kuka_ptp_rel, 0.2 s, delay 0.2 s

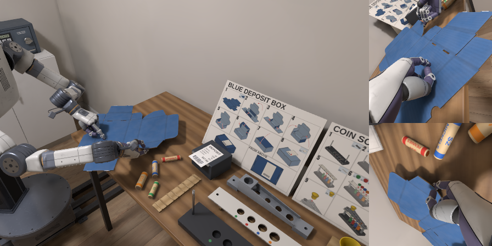R joints 52 14 -11 53 70 -79 89, 735 -121 860, 14 99 3, 34 -2 -94, 0, tips 33 78 94, 29 111 121, 5 40 64, -10 38 59, -22 37 54. L joints 39 18 -61 117 8 -90 54, 494 -17 779, 15 -4 -99, -96 23 -16, 0, tips 33 -78 94, 29 -113 120, 5 -40 64, -10 -38 59, -22 -38 55. Torso joints 582. Base. Camera 962 -979 1553, -3 81 -58, 100 4 0

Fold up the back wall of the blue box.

R: PTP_REL {A1 -1.07, A2 0.81, A3 -0.77, A4 2.53, A5 1.27, A6 -2.46, A7 -6.70}
R: SET_index({index_x -0.1, index_y -1.0, index_z 0.6})
